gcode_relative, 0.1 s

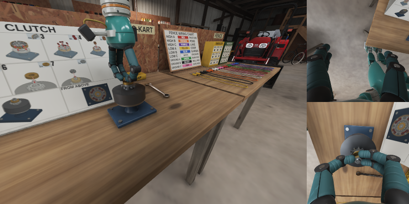R 433 -221 115, 0 -1 -100, 100 -5 0, 8, tips 0 -14 129, 12 9 129, -12 14 131. L 445 355 427, 0 0 -100, 0 -100 0, 126, tips 0 75 145, 12 -74 147, -12 -74 147. Base. Head -46 30. Camera 171 -65 211, 60 -62 -50, -72 -70 0

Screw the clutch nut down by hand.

T1 G91 G1 X0.9 Y-0.2 Z0.0 A0.0 B0.2 C-11.9 S0.0
